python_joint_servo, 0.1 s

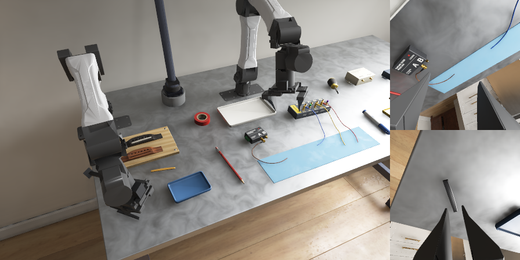R joints 1 28 88 53 77 -45, 465 -289 32, 17 22 -96, -73 68 3, 22. L joints 7 -10 115 53 91 -42, 349 299 124, 38 -3 -93, 69 67 27, 75. Camera 903 -265 699, -68 27 -68, 38 93 0
right.servo_j([0.011, 0.497, 1.539, 0.926, 1.349, -0.785])
right.gripper.move(0.022)
left.servo_j([0.116, -0.181, 2.004, 0.930, 1.589, -0.731])
left.gripper.move(0.075)

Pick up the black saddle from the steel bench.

right.servo_j([0.021, 0.541, 1.503, 0.913, 1.351, -0.780])
